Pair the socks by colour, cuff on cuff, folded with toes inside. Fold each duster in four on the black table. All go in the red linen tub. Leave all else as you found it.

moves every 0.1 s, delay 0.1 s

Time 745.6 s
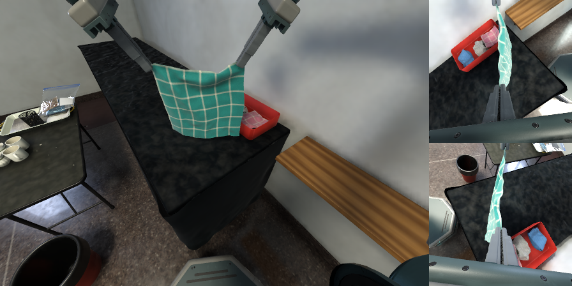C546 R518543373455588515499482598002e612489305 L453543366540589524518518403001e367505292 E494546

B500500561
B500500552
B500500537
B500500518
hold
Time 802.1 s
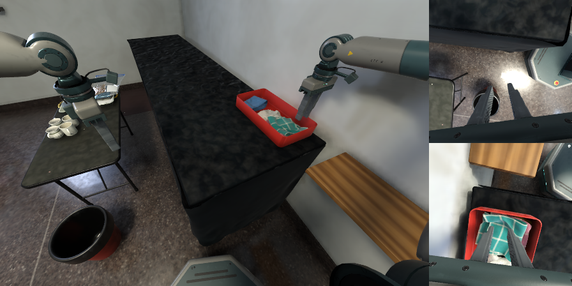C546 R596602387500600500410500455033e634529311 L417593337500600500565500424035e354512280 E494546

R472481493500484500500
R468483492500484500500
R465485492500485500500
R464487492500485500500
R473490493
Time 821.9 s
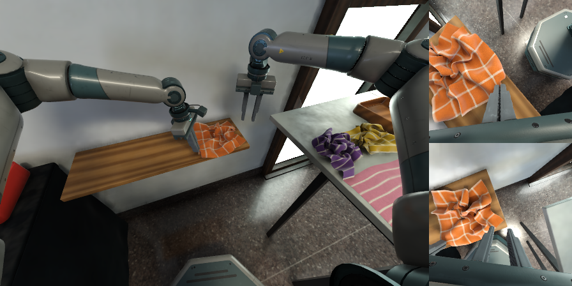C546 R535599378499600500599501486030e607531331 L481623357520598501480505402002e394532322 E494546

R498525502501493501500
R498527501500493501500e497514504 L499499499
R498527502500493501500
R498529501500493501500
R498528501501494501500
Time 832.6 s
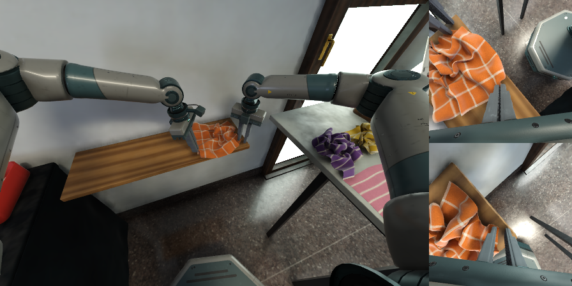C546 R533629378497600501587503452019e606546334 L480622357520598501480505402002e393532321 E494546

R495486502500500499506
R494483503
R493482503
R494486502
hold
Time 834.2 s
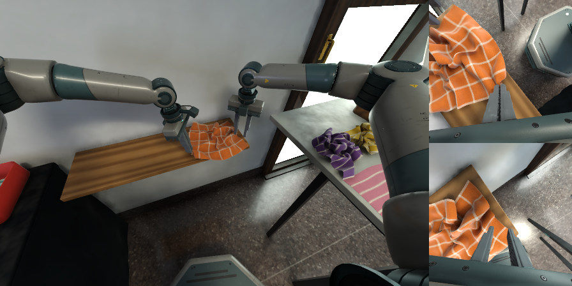C546 R529620379499600501592502462032e603542335 L473622357518598502483505402002e388531319 E494546

R497494498500492500500 L484500500500498502500
R498493498500492500500 L485500500500498502500
R498493498500492500500 L485500501500498503500
R498494498500493500500 L485500501500498503500
R499496498500495500500 L486501501499498504500e499498499
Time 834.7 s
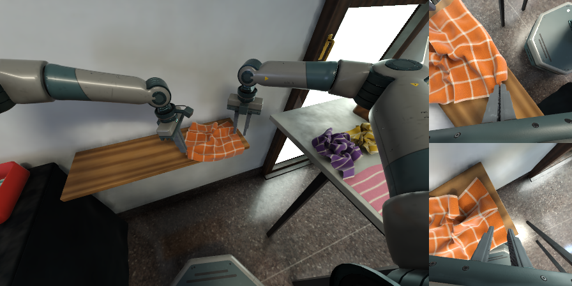C546 R528618379498600501596502472032e602541335 L467622357515599502485505401002e385531317 E494546

R499497498 L486502502499499504500e501497500
L486502503499499504500
L486503504499499504500
R500499499 L486503504499498504500
L487504503499498504500
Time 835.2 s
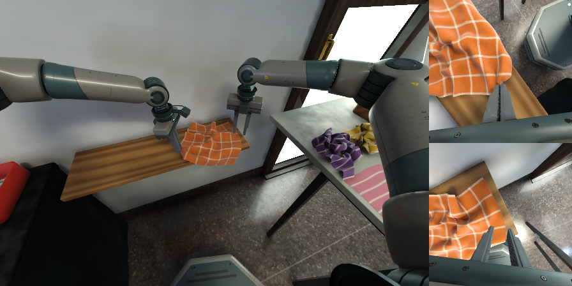C546 R528617379498600501597502475032e602541335 L462624358510599501487503401002e385530317 E494546

L488504503499498504500
L489504504499498504500
L490504504499499504500
L491504504499499504500
L491504504500500504500
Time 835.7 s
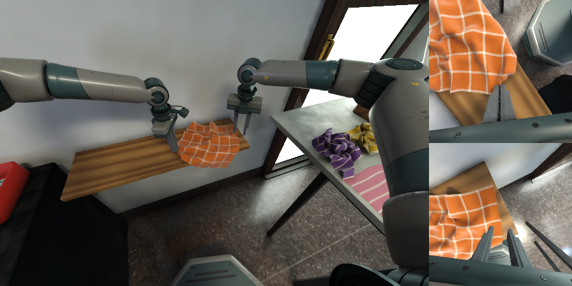C546 R528617379498600501597502475032e602541335 L458625360505600500489501401002e386530317 E494546

L491504504
L492504504501500503500
L493504504501500503500
hold
L497501501
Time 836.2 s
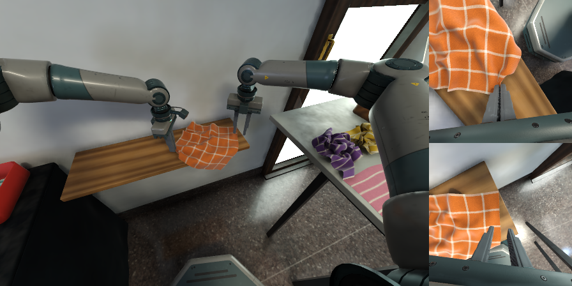C546 R528617379498600501597502475032e602541335 L454627362501600500489500401002e387530318 E494546

hold
hold
hold
hold
hold
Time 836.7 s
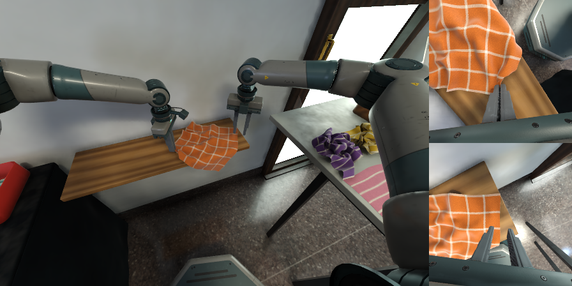C546 R528617379498600501597502475032e602541335 L454628362500600500489500401002e387531318 E494546

R501492497 L496498504503500500500
R501484494 L492497508507500499500
R501477492e503488497 L489496511509500499500
R501475490e502485497 L487495511511500499500
R500475490 L486494511511500499500
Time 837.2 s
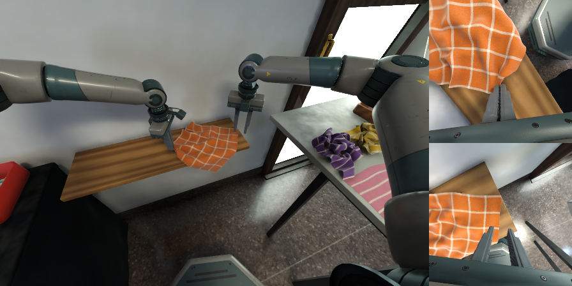C546 R528613377498600501597502475032e603539335 L452627365501600507489507401002e385530317 E494546

R500477489 L485494510511500499500e484495488
R499479490 L484495510511500499500e484496488
R498481490 L484496508511500499500
R497484492 L483497507511500499500
R496486493 L483497506511500499500
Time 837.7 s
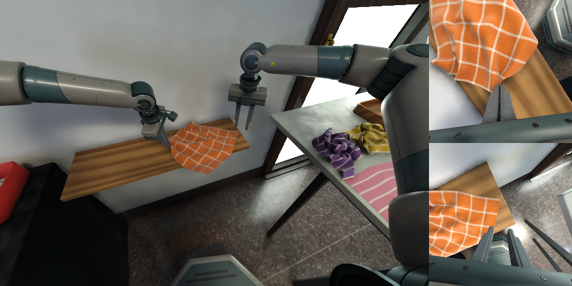C546 R528605374498600501597502475032e604534333 L446625369502598521489521403002e378528312 E494546

R494490494 L482497504509500499500
R493492494 L482498502506501499500
R492494494 L480498500
R491494494 L478499499502502500500
R490495494 L477499498502502500500
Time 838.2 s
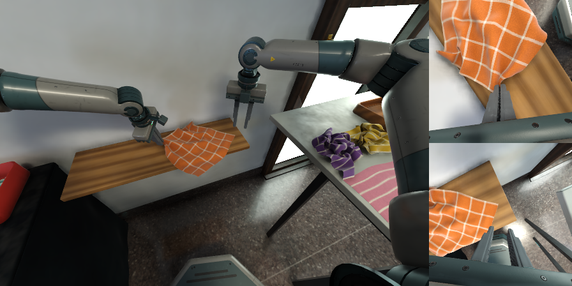C546 R526602372499600501597502475032e603532333 L439625370503595530489530405002e371529306 E494546

R489495493 L476499496
R488495493 L475499495502501500500e482501483
R488495492 L474499495502501500500
R487495492 L474499494
R486496491 L475499493501502500500
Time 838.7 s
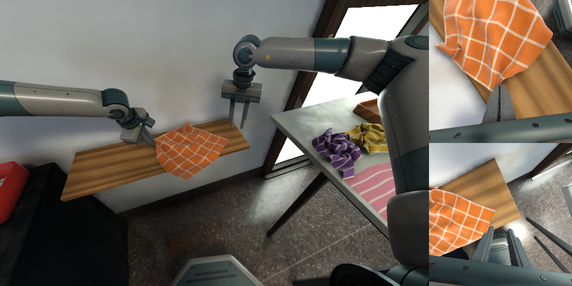C546 R521600370499600501597502475032e601531334 L429625369504594532487533406002e364530300 E494546

R484496491 L476499493501502500500
R484496490 L476499493
R483496490 L477499492501501500500
R482497489 L478499492501501500500
R481497489 L478499491
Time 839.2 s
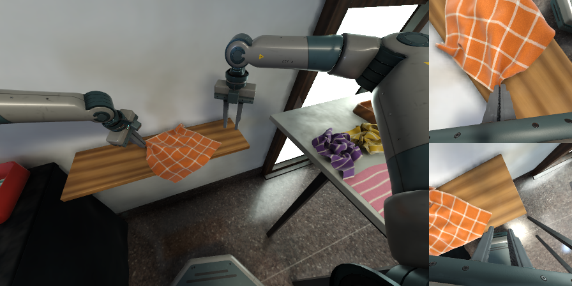C546 R516599367499600501597501475032e597529336 L420625367505594533485534407002e357532292 E494546

R481497489 L478499491500501500500
R480497488e482495505 L478499491500502500500e488500482
R479497487 L479499491e488502483
R478497487 L479499491e489501483
R477498486 L479499491500501500500
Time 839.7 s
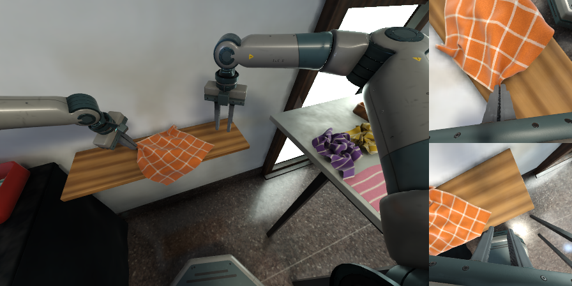C546 R507598362499600501597501475032e591528337 L411625364506594534483534408002e351533285 E494546

R477498486 L479499491
R476498486 L479499490500501500500
R475498486 L480498490
R474498485 L480499489500502501500e488510481
R474499485 L481499489e487514480
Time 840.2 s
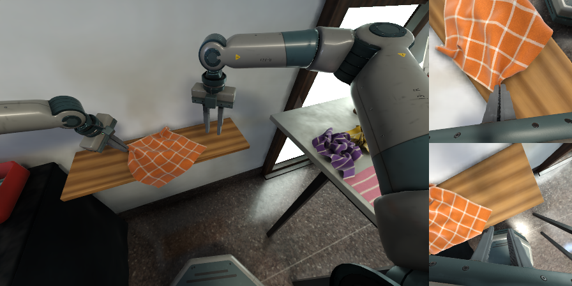C546 R498597357499600501597501475032e583526339 L403625361507594534482534408002e346534277 E494546

R475499485 L482499489
R482499489 L486498492500501500500
R489499493
hold
hold
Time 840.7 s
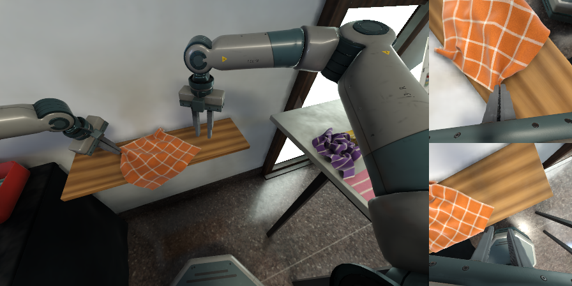C546 R490597353499600501597501475032e575525341 L397625358507594534481534408002e343538270 E494546

hold
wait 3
R502499499
R503499499
hold
hold
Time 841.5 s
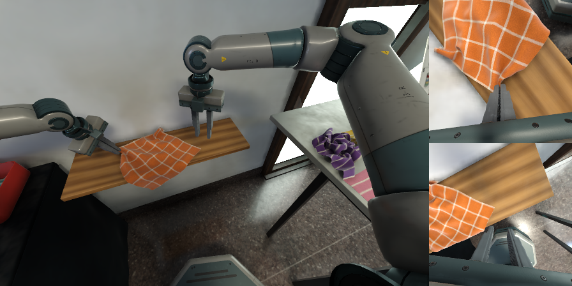C546 R490597353499600501597502475032e575525341 L397625358507594533481534408002e342538270 E494546

hold
hold
R497509506500496500500
R493519512500492500500
R490527517500489500500
R488530518500488500500
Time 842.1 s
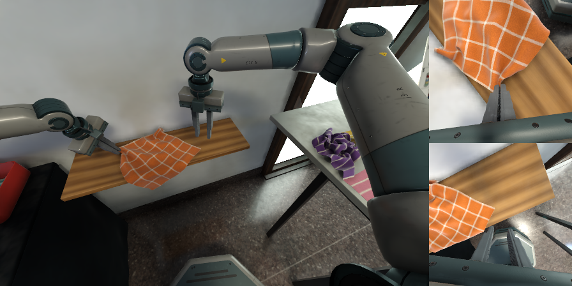C546 R490598354499600501597502477032e574527341 L397625358507594533481534408002e342538270 E494546

R489529518500487500500
R490528516500487501500 L501499499
R491526514501487501500e488517504
R492526513501487501500
R493524511501487500500
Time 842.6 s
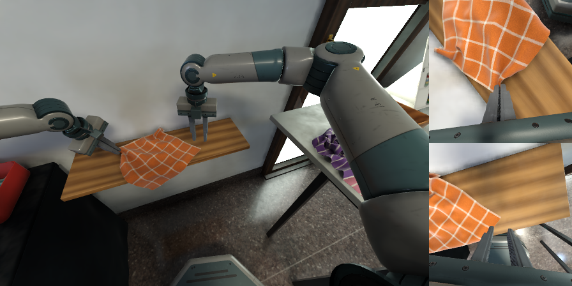C546 R485611361498600499600502495032e569536344 L397625358507594533481534408002e342538270 E494546

R494524509500487500503
R496522507500488500500
R498521504500488501500
R499521502
R500521500501495501500
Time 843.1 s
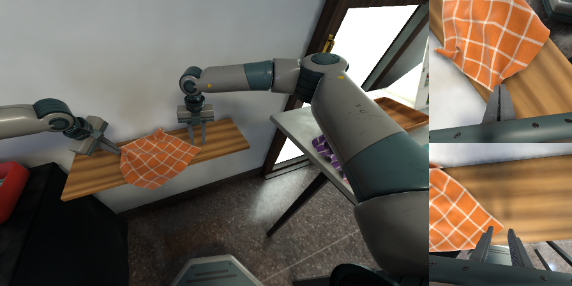C546 R482620365498600499599502512035e565542345 L397625358507594533481534408002e342538270 E494546

R501521500501498500500
R501520499
R501516499
R501512499
hold
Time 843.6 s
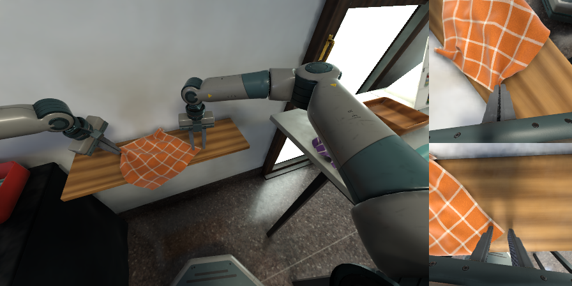C546 R482628365498600500599502517035e565547345 L397625358507594533481534408002e342538270 E494546

hold
R501502499500500500495
R500502499
R500502499500500500494
hold
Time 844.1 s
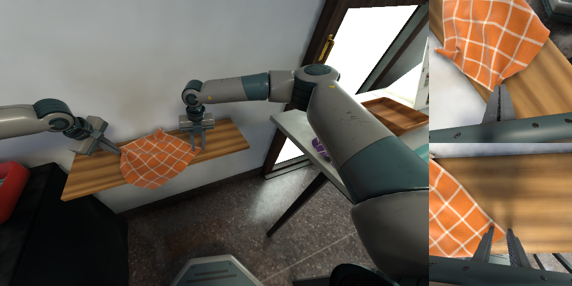C546 R482630366498600500599502517030e565547345 L397625358507594533481534408002e342538270 E494546

R499502499500500500494
R498502498
R497502498500500499495
R496502498
R496502498500500499496
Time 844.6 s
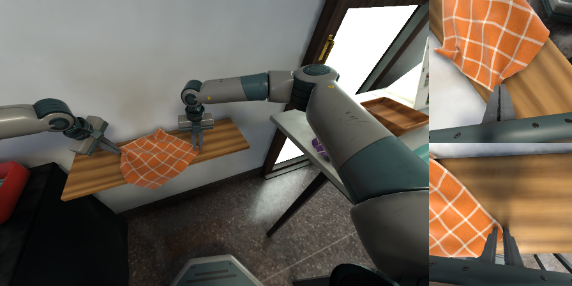C546 R481630366497600500599503517014e564548345 L397625358507594533481534408002e342538270 E494546

R495502498
R496503498500500500497
R496503498
R497503498500500500504
R497503498500500500495
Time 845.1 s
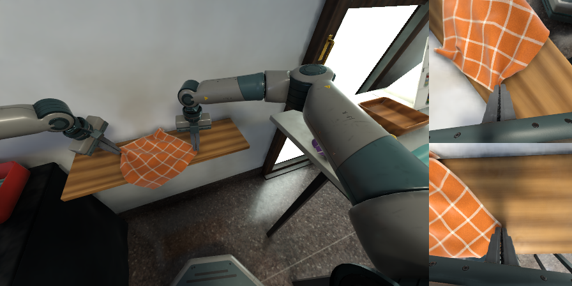C546 R479630365498600500599502517003e562548345 L397625358507594533481534408002e342538270 E494546

hold
hold
hold
hold
hold
